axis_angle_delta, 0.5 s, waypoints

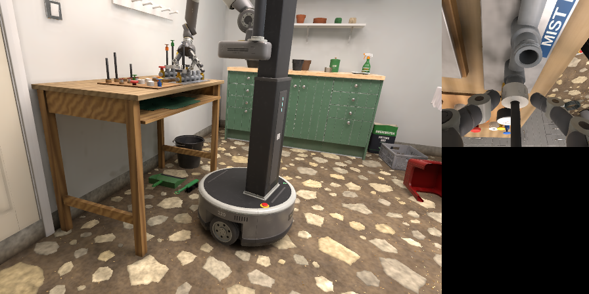R 486 19 929, -21 45 -87, -94 -34 5, 42, tips 0 -34 176, 30 115 165, 0 32 178, -30 119 162. Base. Camera -606 1357 999, 48 -81 -32, -85 -52 5

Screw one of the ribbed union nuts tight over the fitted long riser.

position: 0.2 0.4 0.0; rotation: 0.00 0.00 1.00 42.3; gripper: 4.2; thumb: 0.0 0.0 0.0; index: 0.0 0.9 -0.7; middle: 0.0 0.0 0.0; ring: 0.0 0.5 -0.4
base: 0.0 0.0 0.0
